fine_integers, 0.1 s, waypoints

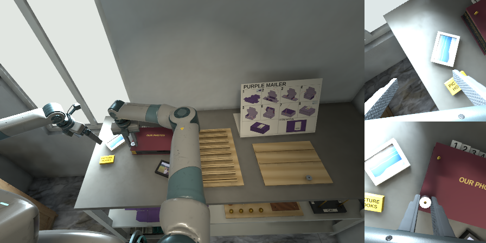R 657 38 61, 0 0 -100, 10 -100 0, 25. L 671 262 112, 23 -10 -97, -39 -92 0, 128. Base. Camera 32 -274 907, 67 4 -74, -2 -100 -6
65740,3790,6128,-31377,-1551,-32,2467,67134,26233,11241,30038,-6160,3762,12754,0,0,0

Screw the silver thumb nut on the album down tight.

65738,3767,6193,-31278,-3020,-12,7,67147,26259,11218,30074,-6197,3815,12800,-4,4,6
